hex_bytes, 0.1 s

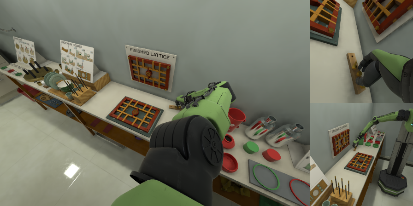R 209 726 618, 12 99 7, -53 0 85, 27, tips 15 26 124, 24 67 125, 6 68 126, -10 40 66. Base. Head -65 48. Camera 763, 0 74 67, 100 0 0

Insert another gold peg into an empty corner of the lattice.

800800800800800800CA38008218008007E68008007E0800800800800800800800800800
